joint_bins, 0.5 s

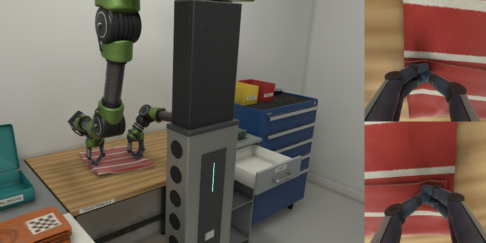R joints -11 -1 87 39 -73 104, 454 -78 820, 0 1 -100, -17 -98 -1, 0, tips 0 1 142, 12 1 145, -12 3 144. L joints -4 9 75 40 -89 81, 501 122 819, 0 0 -100, -18 -98 0, 0, tips 0 0 142, 12 -2 144, -12 -2 145. Torso joints 739. Base. Camera -925 799 1497, 73 -63 -28, -65 -76 3

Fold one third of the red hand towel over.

128 126 142 126 119 136 0 128 120 132 128 135 131 128 135 131 128 126 143 128 119 136 0 128 136 133 128 120 131 128 121 132 128 128 128 128
